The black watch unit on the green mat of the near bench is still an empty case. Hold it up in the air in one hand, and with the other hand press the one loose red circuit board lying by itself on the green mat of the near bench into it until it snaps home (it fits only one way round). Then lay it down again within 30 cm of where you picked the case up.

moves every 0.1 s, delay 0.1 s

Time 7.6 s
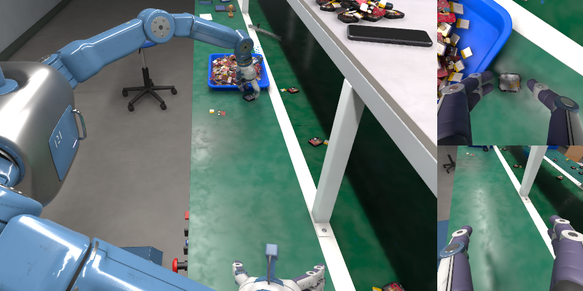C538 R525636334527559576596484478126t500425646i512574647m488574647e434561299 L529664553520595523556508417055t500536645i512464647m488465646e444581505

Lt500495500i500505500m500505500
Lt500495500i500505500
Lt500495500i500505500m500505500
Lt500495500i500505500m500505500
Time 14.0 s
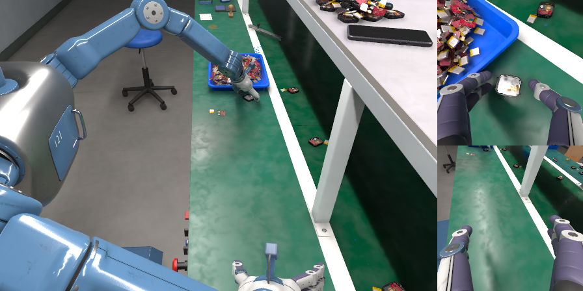C538 R525636335527559576596484478126t500425646i512574647m488574647e434561300 L529667552536579550569513429058t500538645i512463647m488463647e441571504

Lt500495500i500505500m500505500
Lt500495500i500505500m500505500
Lt500495500i500505500m500505500
Lt500495500i500505500m500505500
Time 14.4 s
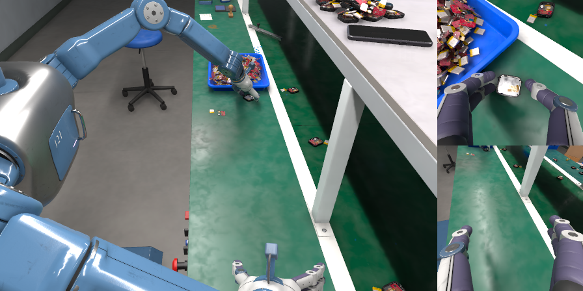C538 R525636335527559576596484478126t500425646i512574647m488574647e434561300 L529667552536579550569513429047t500533645i512469647m488468647e441571504

Lt500495500i500506500m500505500
Lt500495500i500506500m500505500
Lt500501500i500506500m500501500
Lt500501500i500506500m500499500
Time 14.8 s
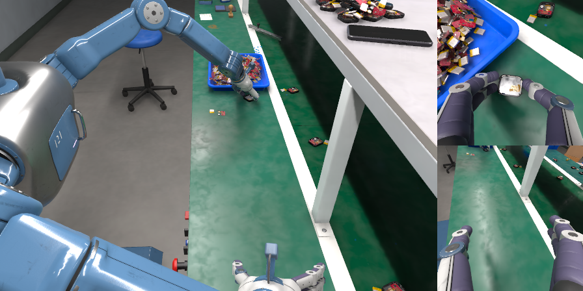C538 R525636335527559576596484478126t500425646i512574647m488574647e434561300 L529667552536579550569513429039t500529646i512474647m488471647e441571504

L495500500i500506500
Li500506500
L495500501i500506500m500501500
Li500506500
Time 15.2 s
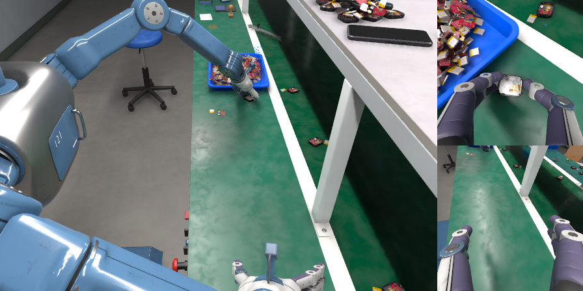C538 R525636335527558576596484478126t500425646i512574647m488574647e434561300 L529667552536579550569513429038t500530645i512481647m488470647e441572504

Li500506500
L495500500i500506500
Li500506500
Li500506500
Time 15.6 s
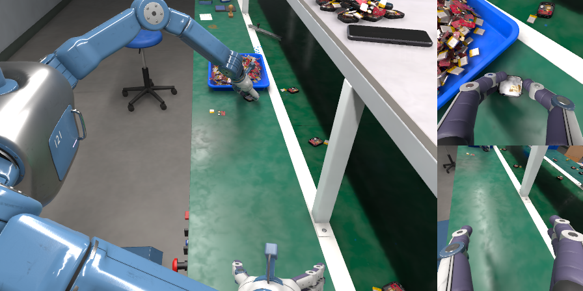C538 R525636335527558576596484478126t500425646i512574647m488574647e434561300 L529667552536579550569513429034t500530645i512489647m488470647e441572504

Li500506500
Li500503499
L495500501t500496499i500502498m500504499
Li500502498
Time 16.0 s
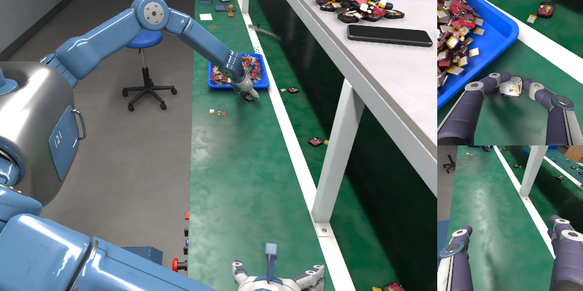C538 R525636335527558576596484478126t500425646i512574647m488574647e434561300 L529667552536579549569513429031t500530645i512493647m488470647e441572504

Lt500495499m500505499
L494500500t500497500m500503500
Lm500504499
hold
Lt500496499
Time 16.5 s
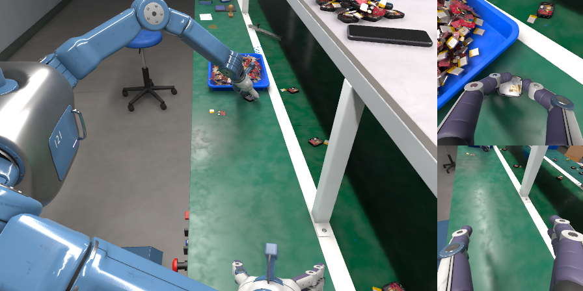C538 R525636335527558576596484478126t500425646i512574647m488574647e434561300 L529667552536579550569513429029t500529645i512495645m488471647e441572504

L495501500
hold
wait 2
L490499497501502500500
L486499494501505500500
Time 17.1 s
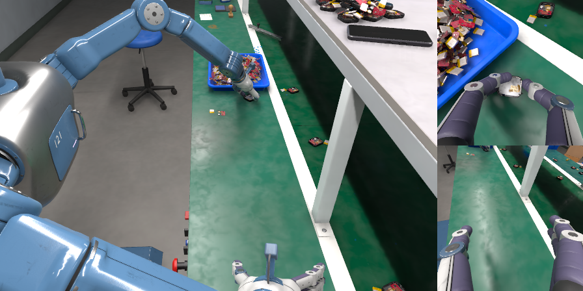C538 R525636335527558576596484478126t500425646i512574647m488574647e434561300 L529667552537579550569513429028t500528645i512495645m488471646e441572504

L484499492500511500500
L484499492500515500500t500498500i500500501
L484500492500518500500
L484500492500519500500
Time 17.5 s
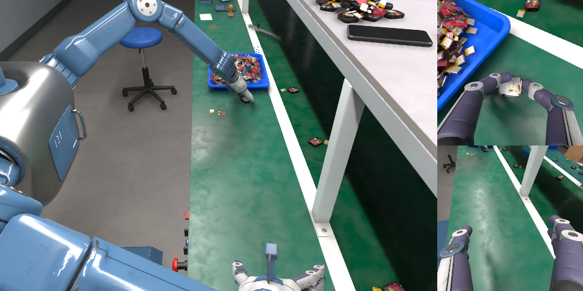C538 R525636335527558576596484478126t500425646i512574647m488574647e434561300 L525667548545579543555513418029t500529645i512495646m488471646e436568508

L483500491500519500500m500504500
L483500490499519500500
L483501490499520500500
L483501490500519500500
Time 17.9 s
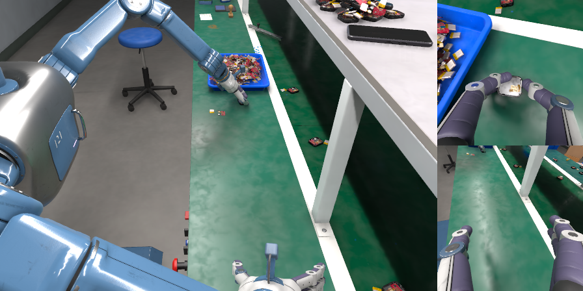C538 R525636335527558576596484478126t500425646i512574647m488574647e434561300 L521667545555579528530513406029t500529645i512495646m488471647e426567517

L483500490500518500500
L483500489499517500500
L484499489499516500500
L484498490500515500500
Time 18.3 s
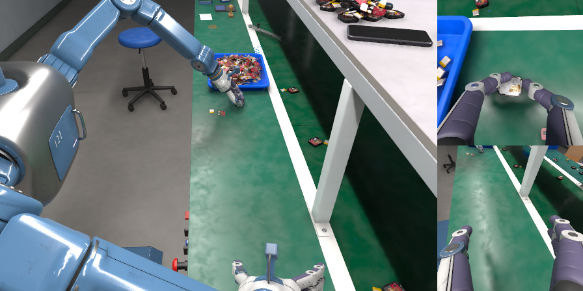C538 R525636335527558576596484478126t500425646i512574647m488574647e434561300 L518667542560579512505512401029t500529645i512495646m488471647e417569525

L485497491500512500500
L486497492500509500500
L487497493500506500500
hold
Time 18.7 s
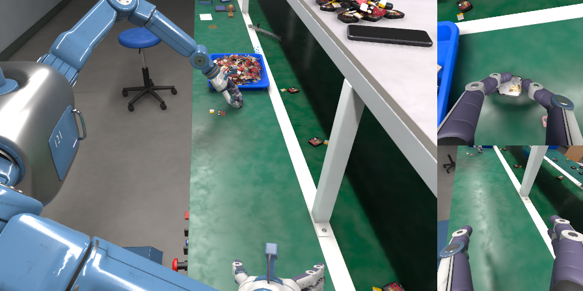C538 R525636335527559576596484478126t500425646i512574647m488574647e434561300 L516667540561579503490511401029t500529645i512495646m488471647e412571528

hold
L489496495
Lt500499500m500502500
Lt500501500m500499500
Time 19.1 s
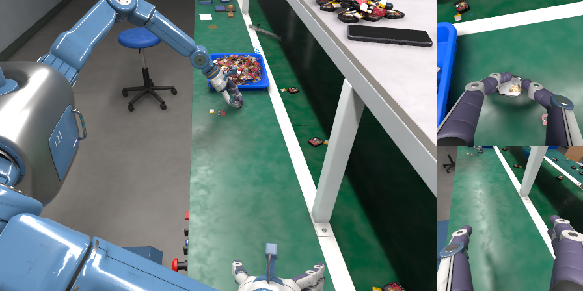C538 R525636335527559576596484478126t500425646i512574647m488574647e434561300 L516667540561579502488511401029t500529645i512495646m488471647e412572529

Lt500503500i500497500m500497500
Lt500505500i500495500m500495500
Lt500511500i500481500m500489500
Lt500511500i500470501
Lt500506500m500496500
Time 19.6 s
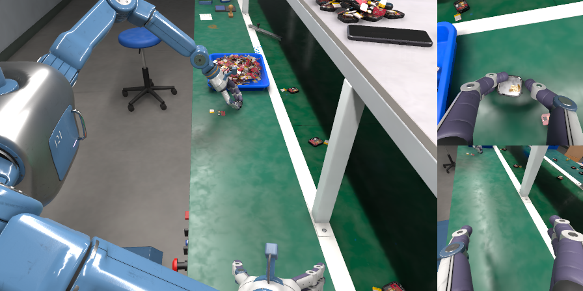C538 R525636335527559576596484478126t500425646i512574647m488574647e434561300 L516667540561579502488511401050t500538645i512480647m488462647e412572529

Lt500503500i500482500
hold
hold
L490491496i500499500
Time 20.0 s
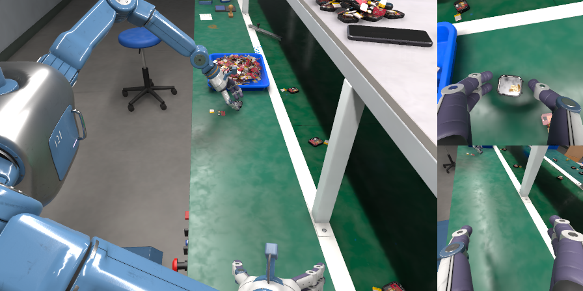C538 R525636335527559576596484478126t500425646i512574647m488574647e434561300 L516667540561579502488511401061t500540645i512462647m488461647e412572529

L490483496
L490478496t500499500
L489479496
L490486497
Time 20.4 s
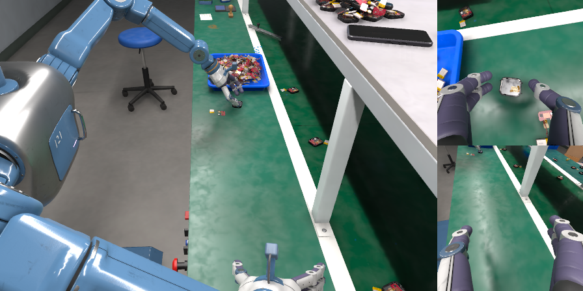C538 R525636335527558576596484478126t500425646i512574647m488574647e434561300 L516662540561579502488511401061t500540645i512462647m488461647e409570529

hold
L491497497
hold
hold
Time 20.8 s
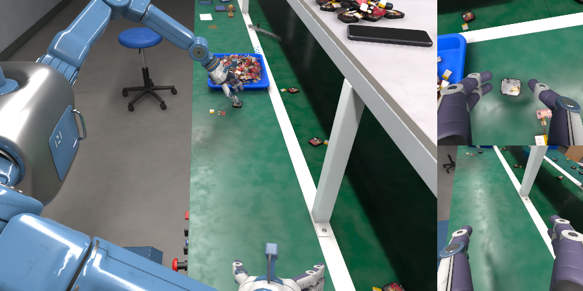C538 R525636335527559576596484478126t500425646i512574647m488574647e434561300 L516660540561579502488511401061t500540645i512462647m488461647e408570530

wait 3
Lt500506502i500494501m500494501
Lt500518503i500482502m500482502
Lt500528502i500471501m500476501
Lt500526499i500471499m500475499
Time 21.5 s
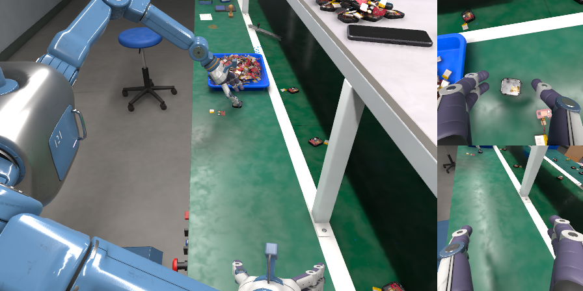C538 R525636335527559576596484478126t500425646i512574647m488574647e434561300 L516660540561579502488511401092t500556649i512446649m488447649e408570530

Li500480497m500479497
Lt500511497i500490498
hold
Lt500503499
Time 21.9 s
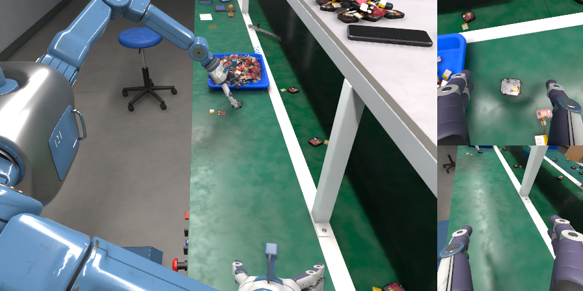C538 R525636335527559576596484478126t500425646i512574647m488574647e434561300 L516660540561579502488511401126t500573646i512427647m488427647e408570530

L490497496500499500500t500494500i500508500m500507500
L488496495500498503500t500487500i500512500m500512500
L485495493499497507500t500488500i500511500m500512500
L482494491499496512500t500491499i500510499m500511499
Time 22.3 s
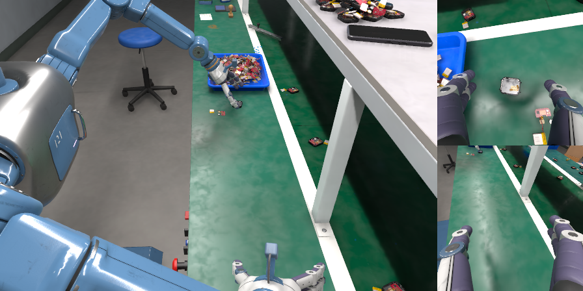C538 R525636335527559576596484478126t500425646i512574647m488574647e434561300 L514659539558582503490510401110t500564646i512437647m488437647e408568529

L480495490498495514500t500494500i500511500m500511500
L480495490498494516500t500495500i500511500m500512500
L480497490498494517500t500495500i500512500m500512500
L480499489498494518500t500494500i500511498m500512497
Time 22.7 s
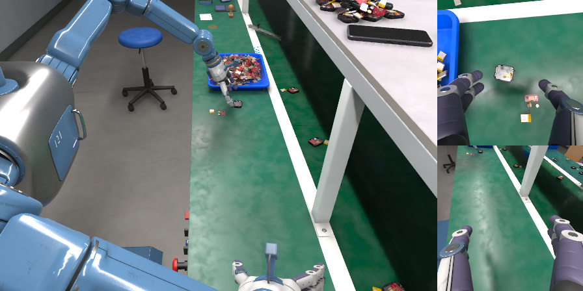C538 R525636335527559576596484478126t500425646i512574647m488574647e434561300 L508658535539592504497506400090t500557646i512449647m488450647e413562523

L481501490498495518500t500492500i500511494m500512492
L482502491499495517500t500491500i500512488m500513485
L483503491500495517500t500491498i500512486m500512487
L485504492500495515500t500491494i500511489m500509491
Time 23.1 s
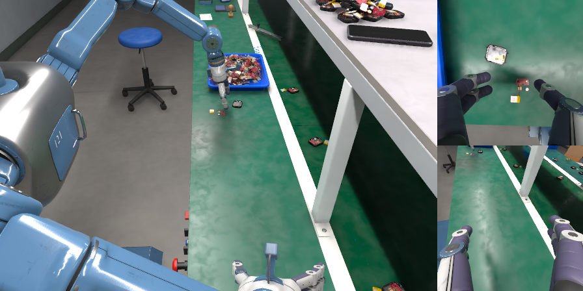C538 R525636335527559576596484478126t500425646i512574647m488574647e434561300 L502660531515599504502504400064t500547646i512465636m488467634e421559515

L487504493500496512500t500491491i500503495m500503497
L489503496500497509500t500490488i500503498m500502499
L491501498500498506500t500489489
L493500500500499503500t500492496
